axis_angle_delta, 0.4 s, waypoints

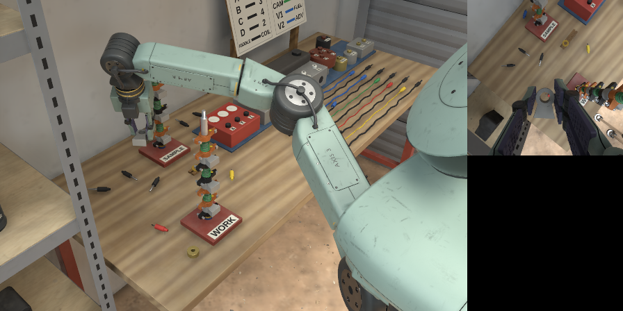R 880 71 1021, 25 -22 -94, -66 -75 -1, 29. Base. Camera -7 503 1674, 62 -50 -61, -63 -78 0

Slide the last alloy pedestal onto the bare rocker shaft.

position: -5.0 -3.9 8.9; rotation: 0.00 0.00 1.00 24.6; gripper: 2.4
